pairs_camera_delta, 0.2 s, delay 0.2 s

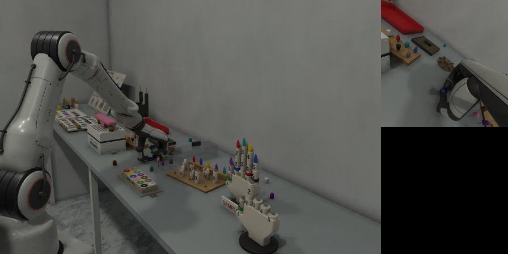R -168 143 1414, -4 94 35, 75 -21 63, 7, tips 25 45 155, 25 86 156, 9 62 103, -14 57 92, -30 56 83. Base. Camera 508, 2 -97 -26

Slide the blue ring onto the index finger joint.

position x=+0 y=+0 z=+0 grip=-7 thumb thumb_x=+0 thumb_y=+4 thumb_z=-1 index index_x=+0 index_y=-2 index_z=-1 middle middle_x=+0 middle_y=+0 middle_z=-6 ring ring_x=+0 ring_y=+0 ring_z=-7 little little_x=+1 little_y=+1 little_z=-5 | base forward=+0 left=+0 turn_left=+0.0
